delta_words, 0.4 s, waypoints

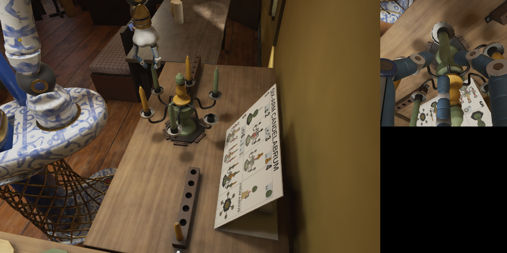R -172 512 822, 3 100 2, 98 -4 18, 32, tips 0 -24 146, 21 11 147, -21 12 147. Base. Camera 1551, -4 72 69, 100 5 0

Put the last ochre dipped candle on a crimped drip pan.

R right 16 up 40 near 80 tipnear 1 close 1t500500500i500500500m499500500 B500500500
